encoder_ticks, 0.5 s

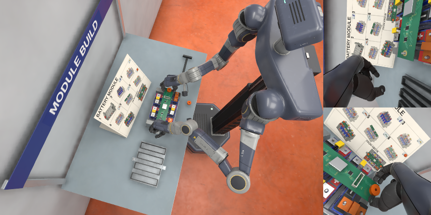R joints -11 9 -31 106 -23 -89 46, 422 -33 135, 0 0 -100, 99 -15 0, 38, tips 15 21 124, 23 73 125, 6 74 126, -10 40 66, -21 39 59. L joints 74 67 -109 112 20 -47 6, 501 258 182, 43 42 -80, -70 71 0, 13, tips 16 -27 125, 15 -66 125, 6 -43 74, -10 -40 66, -21 -39 60. Torso joints 730. Base. Camera 510 481 1244, -4 -33 -94, -100 -3 5
1928,2153,1700,3257,1785,1036,2570,38,15,21,124,23,73,125,6,74,126,-10,40,66,-21,39,59,2885,2806,802,3328,2275,1515,2115,13,16,-27,125,15,-66,125,6,-43,74,-10,-40,66,-21,-39,60,730,0,0,2048

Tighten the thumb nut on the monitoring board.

1947,2217,1724,3189,1836,1063,2535,37,15,22,125,23,73,125,6,74,125,-10,40,66,-21,38,59,2881,2805,804,3327,2274,1512,2116,13,15,-27,125,15,-66,125,6,-43,74,-10,-40,66,-21,-39,60,730,0,0,2048
